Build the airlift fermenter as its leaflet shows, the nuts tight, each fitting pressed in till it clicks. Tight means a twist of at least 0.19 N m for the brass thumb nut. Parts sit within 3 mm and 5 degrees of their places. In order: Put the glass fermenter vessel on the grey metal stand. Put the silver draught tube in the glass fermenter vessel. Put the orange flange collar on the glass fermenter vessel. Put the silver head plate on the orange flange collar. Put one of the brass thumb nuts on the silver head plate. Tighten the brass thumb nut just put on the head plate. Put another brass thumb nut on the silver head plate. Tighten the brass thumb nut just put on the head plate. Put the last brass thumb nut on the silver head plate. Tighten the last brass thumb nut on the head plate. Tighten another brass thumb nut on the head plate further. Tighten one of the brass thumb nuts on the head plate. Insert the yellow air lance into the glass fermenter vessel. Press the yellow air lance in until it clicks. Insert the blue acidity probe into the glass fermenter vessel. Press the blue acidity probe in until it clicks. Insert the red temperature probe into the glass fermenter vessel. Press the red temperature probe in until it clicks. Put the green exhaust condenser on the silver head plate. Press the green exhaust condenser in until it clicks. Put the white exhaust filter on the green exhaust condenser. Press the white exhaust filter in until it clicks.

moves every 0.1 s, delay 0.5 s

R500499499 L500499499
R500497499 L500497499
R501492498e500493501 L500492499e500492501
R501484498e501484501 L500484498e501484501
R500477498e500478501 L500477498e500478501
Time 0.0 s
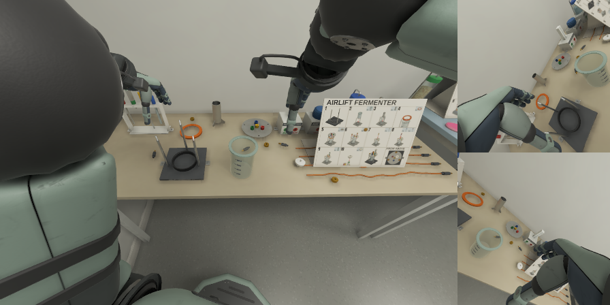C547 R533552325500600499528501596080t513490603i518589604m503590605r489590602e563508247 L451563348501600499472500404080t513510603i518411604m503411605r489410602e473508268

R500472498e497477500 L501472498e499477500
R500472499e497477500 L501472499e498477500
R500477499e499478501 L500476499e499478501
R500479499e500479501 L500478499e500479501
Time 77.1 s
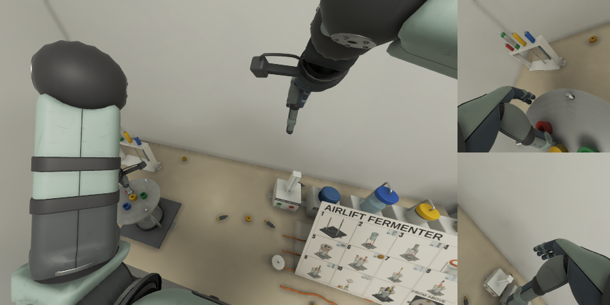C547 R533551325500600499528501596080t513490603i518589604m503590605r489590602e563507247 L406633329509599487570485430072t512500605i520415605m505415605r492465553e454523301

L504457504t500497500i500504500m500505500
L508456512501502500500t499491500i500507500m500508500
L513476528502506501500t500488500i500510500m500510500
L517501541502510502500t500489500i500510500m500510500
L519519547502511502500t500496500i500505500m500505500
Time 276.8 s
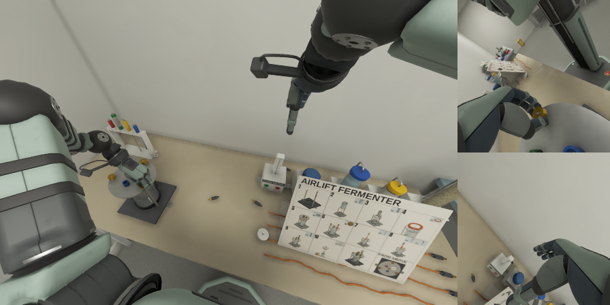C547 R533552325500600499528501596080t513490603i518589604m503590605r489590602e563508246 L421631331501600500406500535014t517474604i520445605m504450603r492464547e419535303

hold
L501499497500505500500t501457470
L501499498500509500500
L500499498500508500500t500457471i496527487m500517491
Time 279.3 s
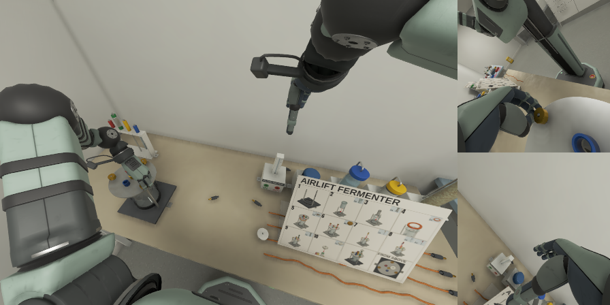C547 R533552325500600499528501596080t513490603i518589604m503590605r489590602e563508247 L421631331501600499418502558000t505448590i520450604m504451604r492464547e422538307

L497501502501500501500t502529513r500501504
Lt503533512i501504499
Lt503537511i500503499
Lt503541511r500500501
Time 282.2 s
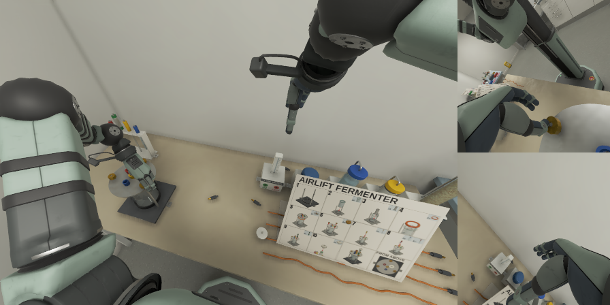C547 R533552326500600499528501596080t513490603i518589604m503590605r489590602e561508249 L424627331502600499421502561031t515477605i520433606m505433606r492466555e423536308

Lt501484502
L502498498500500500500
hold
hold
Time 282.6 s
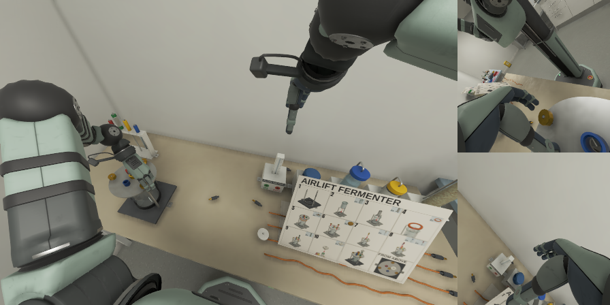C547 R533552325501600499528501596080t513490603i518589604m503590605r489590602e563508247 L423630331502600499421502561064t512510602i520433606m505433606r492466555e425537306

hold
L501499498
hold
hold
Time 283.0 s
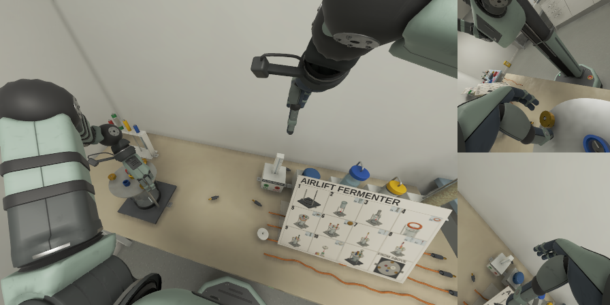C547 R533551325500600499528501596080t513490603i518589604m503590605r489590602e563508247 L423629331502600500421502561045t513490605i520433606m505433606r492466555e424536307

hold
hold
L497502500501490501500
L494504501501480501500
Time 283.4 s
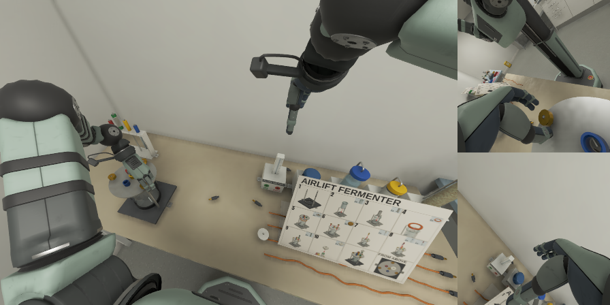C547 R533552325500600499528501596080t513490603i518589604m503590605r489590602e563508247 L423629331502600499421502561044t513490605i520433606m505433606r492466555e424536307

L494504500500471500500
L497502499500466500500
L498501498500468500500
L499500499501475500500
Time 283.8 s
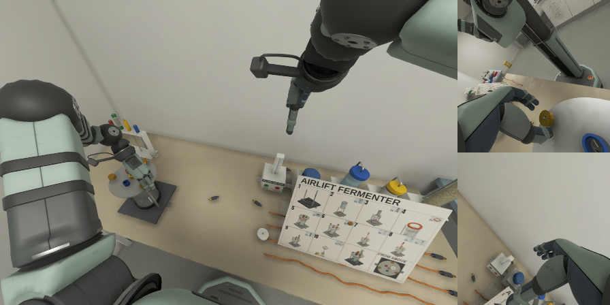C547 R533551325500600499528501596080t513490603i518589604m503590605r489590602e563508247 L423629331502600500420502560044t513490605i520433606m505433606r492466555e424536306

L500499499500486500500
hold
hold
hold
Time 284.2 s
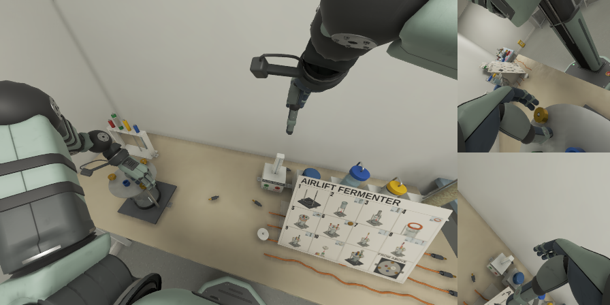C547 R533551325500600499528501596080t513490603i518589604m503590605r489590602e563508247 L421631332502600500404501527044t513490605i520433606m505433606r492466555e418535302

hold
hold
hold
hold
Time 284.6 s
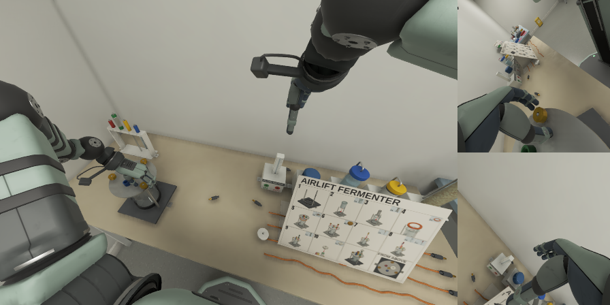C547 R533552325500600499528501596080t513490603i518589604m503590605r489590602e563508247 L421631332501600500400501504044t513490605i520433606m505433606r492466555e416532300

hold
L502499500
hold
hold
hold
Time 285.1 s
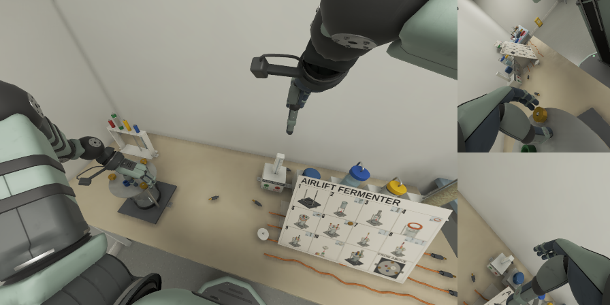C547 R533552325500600499528501596080t513490603i518589604m503590605r489590602e563508247 L421631332501600501400501504044t513490605i520433606m505433606r492466555e416532300

L500500497
Li500502500m500502500
L501499497t500496500i500506500m500506500
L501499498t500492500i500509500m500509500
Lt500490500i500510500m500510500
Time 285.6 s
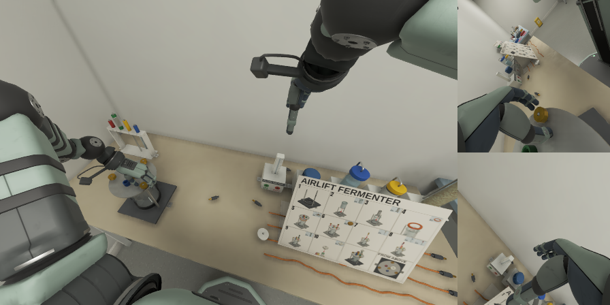C547 R533552325500600499528501596080t513490603i518589604m503590605r489590602e563508247 L421631332501600501400501504044t513490605i520433606m505433606r492466555e416532300

Lt500489500i500511500m500511500
Lt500489500i500506500m500506500
Lt500494499i500501499m500505499
Lt501489496i499508497m500506497
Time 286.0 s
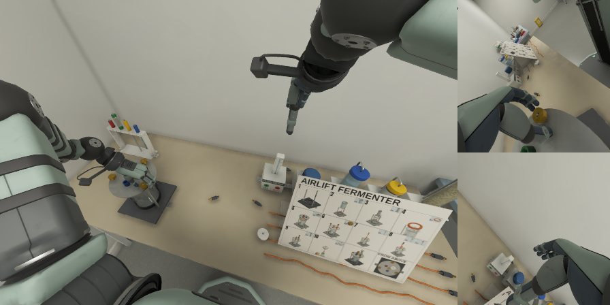C547 R533552325500600499528501596080t513490603i518589604m503590605r489590602e563508247 L421631332501600500400501504035t513486605i520438606m505438606r492466555e416532300

Lt503470486i497518493m499515492r500500498
Lt506456472i496527488m499523486
Lt507453467i495529485m499524485r500500497
Li495530485
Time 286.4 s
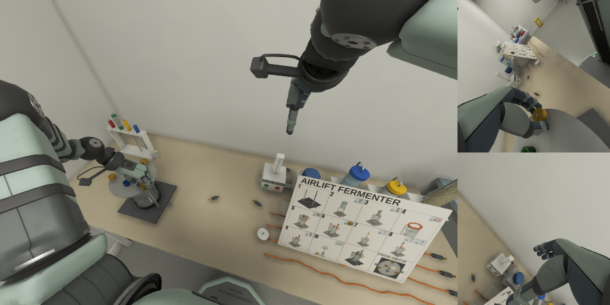C547 R533552325500600499528501596080t513490603i518589604m503590605r489590602e563508247 L421631332501600501400501504020t513478606i520445606m505446606r492466555e416532300

Lr500500498
Lt507455468i494529485r500500498
Lt506457471i494527486m499522487r500500498
L502498498501501500500t505461477i495524489m499519489r500500498
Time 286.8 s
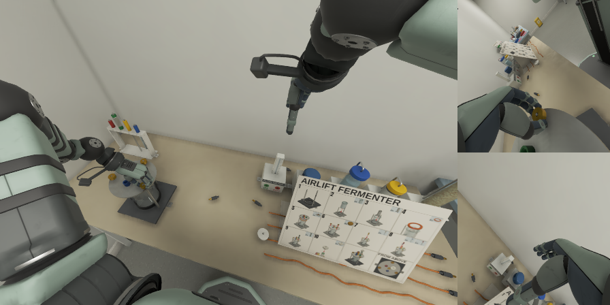C547 R533552325500600499528501596080t513490603i518589604m503590605r489590602e563508247 L421631332501600500400501504015t513475604i521446605m504449604r492466553e416532300

L502498498501506500500t504466482i495521491m500517492r500500498
L501498498500511500500t503468485i496520493m499515493r500499498
L501499497499514501500t502468485i499520492m498514493
L501499496500514501500r500499499
L501498496500512500500t499469485m500511494r500499499
L501499498500498500500t497467485i498521492
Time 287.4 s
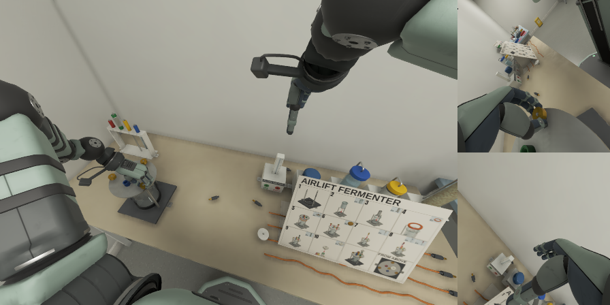C547 R533552325500600499528501596080t513490603i518589604m503590605r489590602e564508247 L421631332502600501400502505016t514476604i520446605m506448605r492466550e417532300

hold
hold
hold
Lt497467484i502522491m500510495r500499499
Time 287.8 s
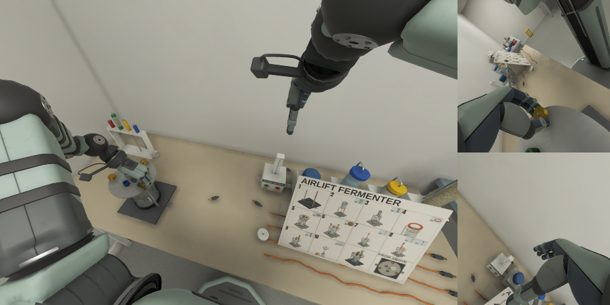C547 R533552325500600499528501596080t513490603i518589604m503590605r489590602e563508246 L421631332501600501402501521015t517476604i518445606m505451604r492465548e418534301

L501499498500501500500t498462479i501525489m500514493
L500499497500504500500t499459476i497526488m500515492
L500498498500507500500t498462479i492519492m499514493
L501499499500498500500i494521490
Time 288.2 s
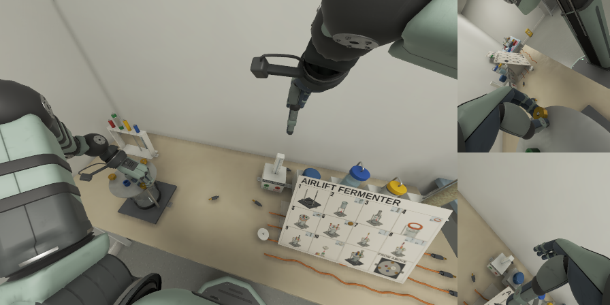C547 R533551325500600499528501596080t513490603i518589604m503590605r489590602e564508247 L421631332501600501402501519015t516476604i515446606m504451604r492464547e418534302

Li495522490m502514492
hold
hold
hold
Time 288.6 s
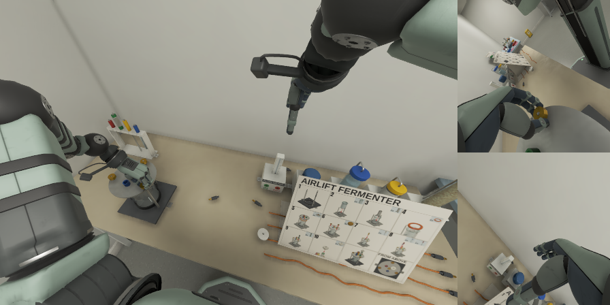C547 R533552325500600499528501596080t513490603i518589604m503590605r489590602e563508247 L421631332501600501402501521014t516476604i522447606m504451604r492464547e418534302

L502499502501506500500t503459475i500528486m504519489
L502498501501511500500t504457473i500529485m504520488
L502498500501514500500
L501499498500514501500t500459474i496526487m501517490
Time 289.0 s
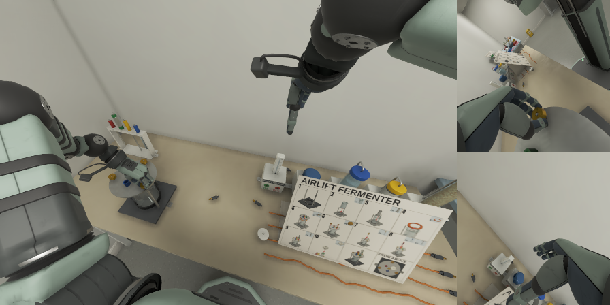C547 R533551325500600499528501596080t513490603i518589604m503590605r489590602e564508248 L421631332501600500402501519014t512475604i516446606m500451604r492463547e418534302

L501498497500498500500t497460476i495525488m500515492
hold
hold
Lt495459475m498514492
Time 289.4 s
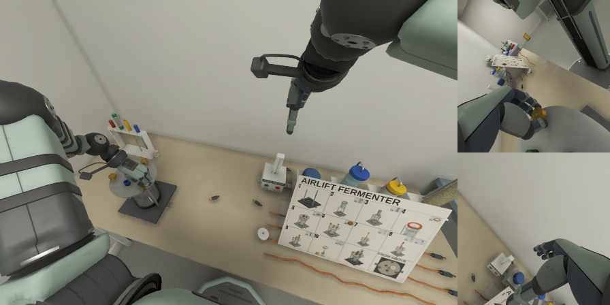C547 R533552325500600499528501596080t513490603i518589604m503590605r489590602e564508247 L421631332502600501404501526014t515475604i520446606m503451604r492463547e418535303

hold
Lt494462479i495522490m500513493
L501499499500503500500t494468484i496520491m503512493
L502499500500504500500t494470485i498522491
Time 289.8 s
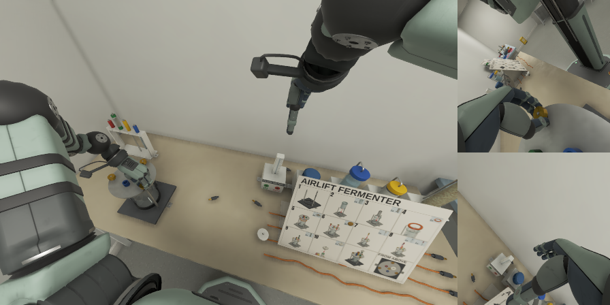C547 R533552325500600499528501596080t513490603i518589604m503590605r489590602e563508247 L421631332502600501404501529014t518476604i522446606m506451604r492463547e418535302

L501499499500504500500t494466482i498525489
Lt494466483i494521491m500513494
hold
Lt495464481i496523490m500514493
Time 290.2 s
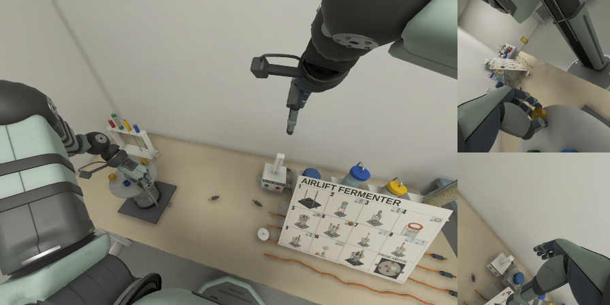C547 R533551325500600499528501596080t513490603i518589604m503590605r489590602e564508247 L421631331502600501404502529014t514475604i519446606m502450605r492463547e419535303

R501500499 Lt495463480i497525489m500515492
Lt495463479
Lt498471487i496518493m501512494
Lt498490497i500507498m502504498
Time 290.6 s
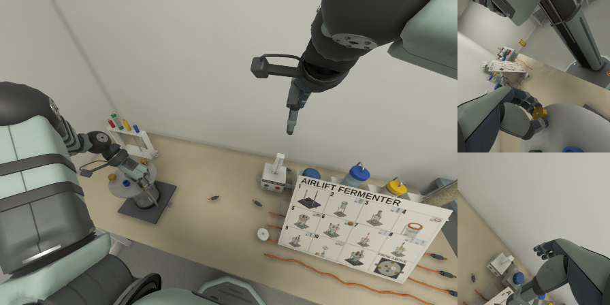C547 R533552325500600499528501596080t513490603i518589604m503590605r489590602e563508247 L421631332502600501405502533015t514476604i520445606m504450605r492463547e418536303

Lt501501500i501500500m501500500
Li500499500m500499500
Lt498500500m500498500
Lt498500500i499499500
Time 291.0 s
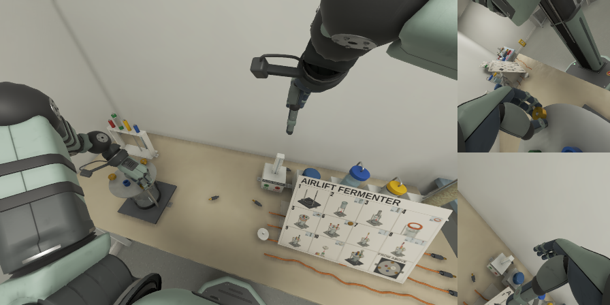C547 R533552325500600499528501596080t513490603i518589604m503590605r489590602e563508247 L421631332502600500405502532014t513475604i521446606m502450604r492463547e418536303

Lt499502499i499497499m501496500
Lt499505499i499494499m501491500r500501502
Lt498507500i499492499m501488500r500502505
Lt498505500i499496500m501491500r500502506
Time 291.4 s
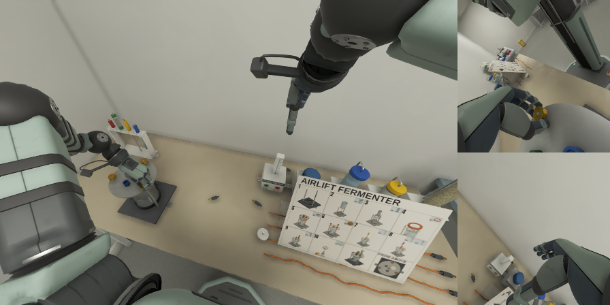C547 R533552325500600499528501596080t513490603i518589604m503590605r489590602e563508247 L421631332502600501406502533018t516478604i522444606m503449605r492463547e418536303

Lt499502501m501497501r500502505
Lr500501504
Li499501500m500502500
Lt500499500
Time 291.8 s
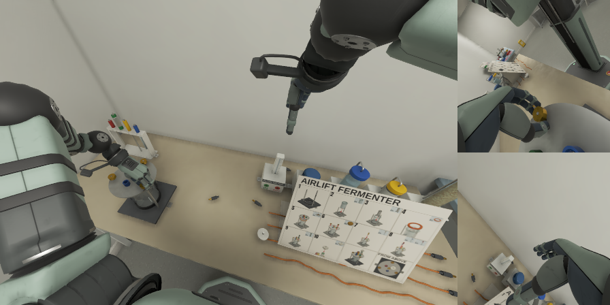C547 R533552325500600499528501596080t513490603i518589604m503590605r489590602e563508247 L421631332502600501406502533027t514481604i521440605m504442605r492464548e418536303

hold
L501496498r500500501
L501484498
L500471499500498501500t500502500i500498500m500498500
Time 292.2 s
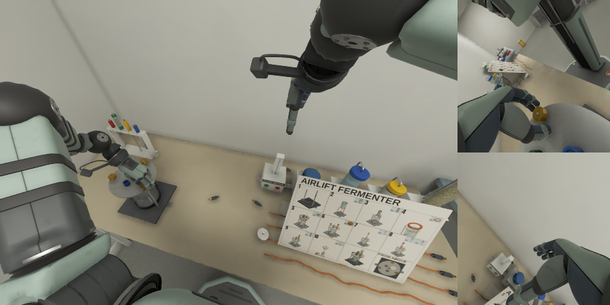C547 R533552325500600499528501596080t513490603i518589604m503590605r489590602e563508247 L421631332502600501406502533034t513484605i520437605m505438605r492467555e418536303

L494466500500489501500
L487469501500479500500
L483480502500466500500
L482490503500457500500
L481496503500452500500e496487481
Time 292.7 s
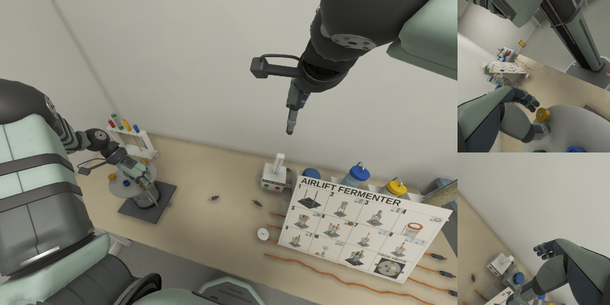C547 R533552325500600499528501596080t513490603i518589604m503590605r489590602e563508247 L421625332502600501405501532034t513484604i520437605m505437605r492467556e419532300

L480498504500452500500e506489491
L479499505500452501500e513491499
L479499505500452501500e518492504
L478499505500451500500e518491502
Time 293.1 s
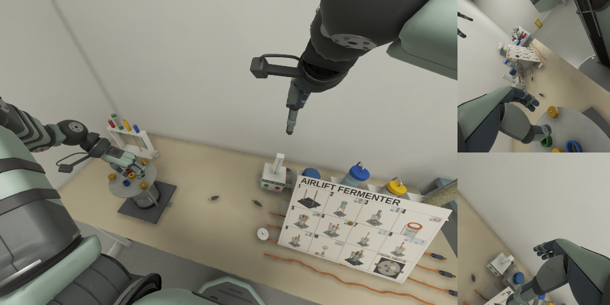C547 R533552325500600499528501596080t513490603i518589604m503590605r489590602e563508247 L415617333501600501400501497037t513486604i520436605m505436605r492467556e414527293

L478499504500451500500
L478499504500452500500
L478499504500452500500
L480501504500452500500
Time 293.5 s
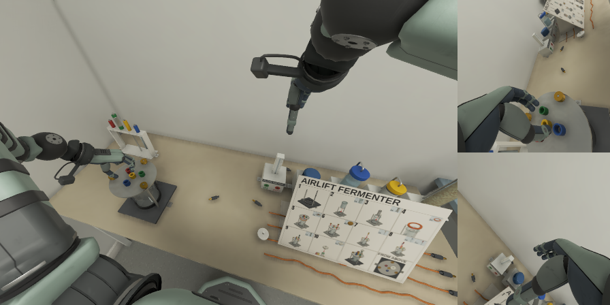C547 R533552325500600499528501596080t513490603i518589604m503590605r489590602e563508247 L406616336500600500425500434037t513486604i520436605m505436605r492467556e416522288

L482504504500453500500
L484510504500460500500
L486515503501469500500
L490518501501483500500
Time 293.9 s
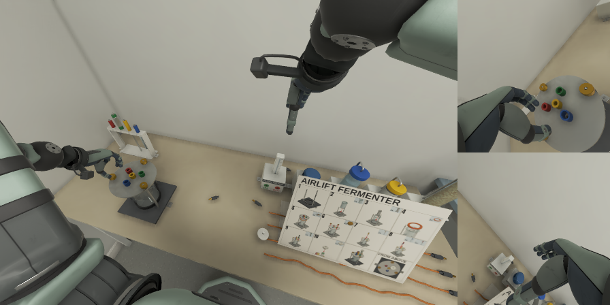C547 R533552325500600499528501596080t513490603i518589604m503590605r489590602e563508247 L397617338500600500486500401037t513486604i520436605m505436605r492467556e423517287

L495516500500494500500
L499510499500499500500
hold
hold
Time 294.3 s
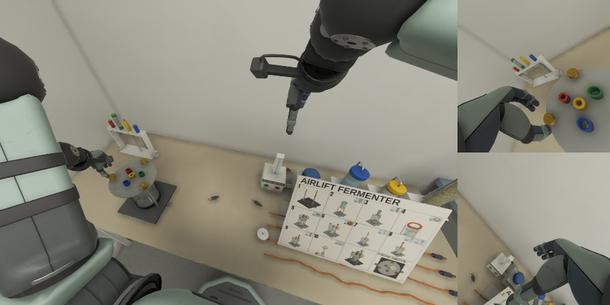C547 R533552325500600499528501596080t513490603i518589604m503590605r489590602e563508247 L389620340500600499546499411037t513486604i520436605m505436605r492467556e434517293

hold
hold
hold
hold
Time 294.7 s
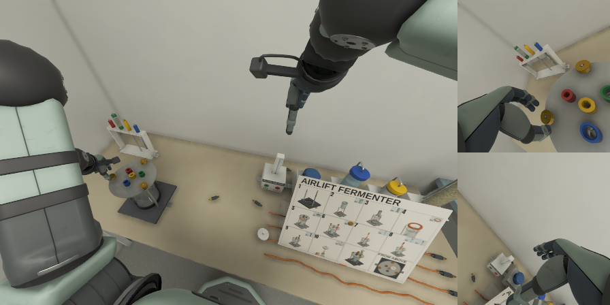C547 R533552325500600499528501596080t513490603i518589604m503590605r489590602e563508247 L387626340501600500555500416037t513486604i520436605m505436605r492467556e435521298

hold
L501505500
L500512501
L500514501
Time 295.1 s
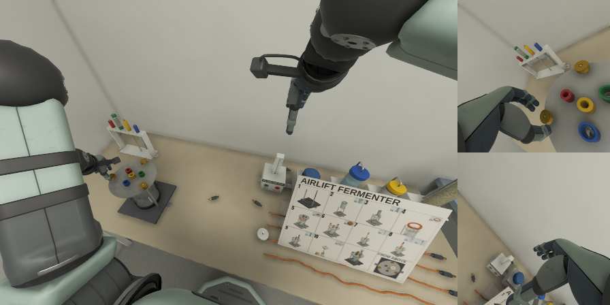C547 R533552325500600499528501596080t513490603i518589604m503590605r489590602e563508247 L387625340500600500554500416037t513486604i520436605m505436605r492467556e435522298

L500511500
hold
L501501498
hold
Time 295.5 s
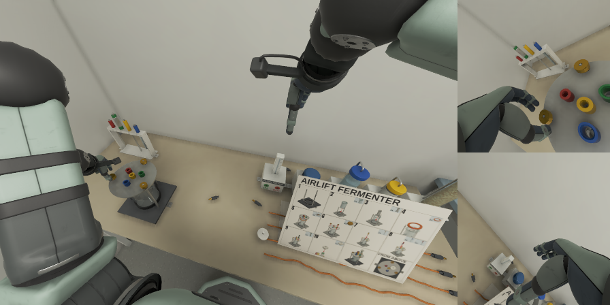C547 R533552325500600499528501596080t513490603i518589604m503590605r489590602e563508247 L387627341500600500554500416037t513486604i520436605m505436605r492467556e435522299

Lt500496500i500503500m500503500
Lt500495500i500506500m500507500
Lt500495500i500509500m500505500
Lt500495500i500504500m500505500
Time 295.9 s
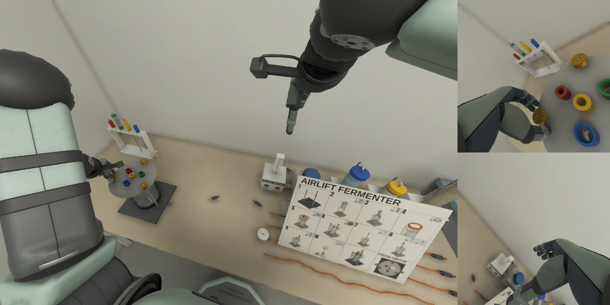C547 R533552325500600499528501596080t513490603i518589604m503590605r489590602e563508247 L387631341500600500554500416037t513486604i520436605m505436605r492467556e433525301

Li500504500m500505500
Lt499496500i500503500
Lt500497499i500501500m500501499
Lt501485495i499506498m500505497r500499498
